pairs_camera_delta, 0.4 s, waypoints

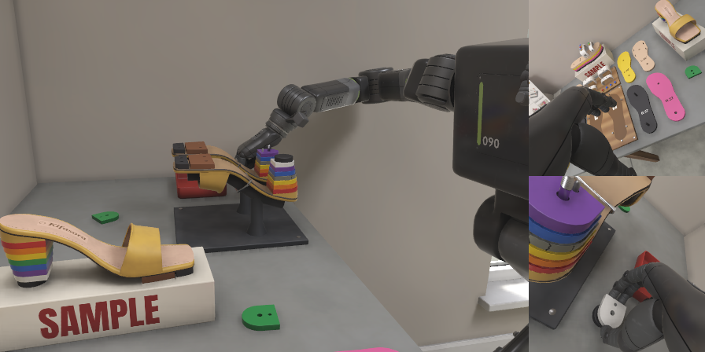R -25 22 1075, -1 96 26, -98 5 -22, 36, tips 15 21 124, 24 72 125, 7 72 125, -10 43 56, -22 41 51. L 272 -73 377, -1 96 27, 94 -8 32, 96, tips 15 12 123, 21 -106 124, 4 -106 125, -13 -107 122, -28 -104 102. Base. Camera 343, 1 -96 -27

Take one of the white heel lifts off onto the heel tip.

R: position x=-1 y=+6 z=+3 rotation rx=+0.2 ry=+0.0 rz=+0.2 grip=-15 thumb thumb_x=+0 thumb_y=+11 thumb_z=-2 index index_x=-1 index_y=-5 index_z=-1 middle middle_x=+0 middle_y=-6 middle_z=-2 ring ring_x=+0 ring_y=-1 ring_z=+0 little little_x=+0 little_y=+0 little_z=+0 | L: position x=+0 y=+0 z=-1 rotation rx=+0.0 ry=+0.0 rz=-0.1 | base forward=-1 left=+0 turn_left=+0.0
